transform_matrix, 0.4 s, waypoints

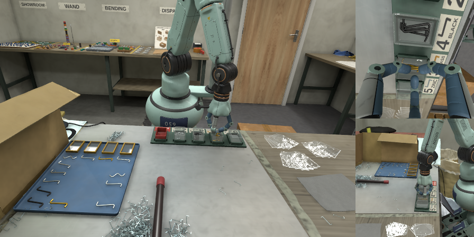R 242 183 40, 0 -1 -100, -91 41 0, 18, tips 0 -17 133, 14 9 133, -14 8 132. Base. Camera 1017 14 488, -89 1 -45, -1 100 4
matrix: -0.410 -0.912 -0.001 0.242 -0.912 0.410 -0.008 0.183 0.008 -0.003 -1.000 0.040; gripper: 0.018; thumb: 0.000 -0.017 0.133; index: 0.014 0.009 0.133; middle: -0.014 0.008 0.132
base: 0.000 0.000 0.000

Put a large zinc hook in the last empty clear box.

matrix: -0.410 -0.912 -0.001 0.242 -0.912 0.410 -0.009 0.181 0.008 -0.003 -1.000 0.055; index: 0.015 0.010 0.133; middle: -0.015 0.008 0.133
